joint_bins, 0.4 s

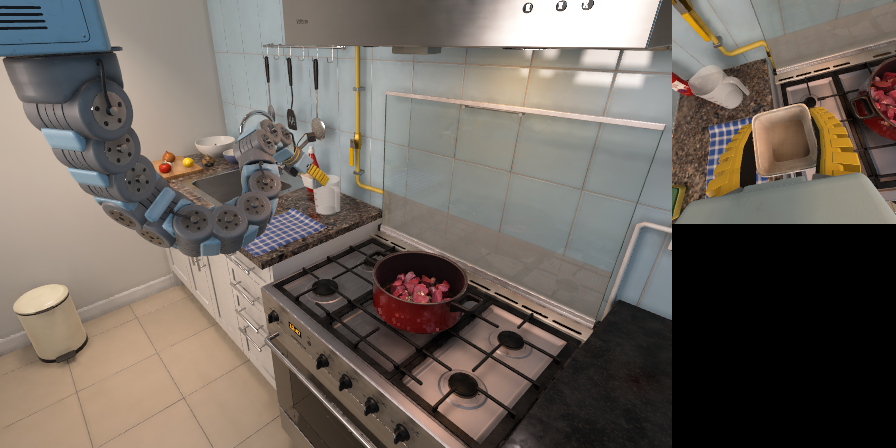R joints -28 9 30 31 42 -34 -134, 726 154 1184, 69 3 -72, 5 -100 0, 60. Torso joints 433. Base. Camera 16 -807 1621, 56 69 -45, 77 -64 -3

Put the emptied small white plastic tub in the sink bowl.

128 128 128 128 128 128 128 156 128 127 174 128
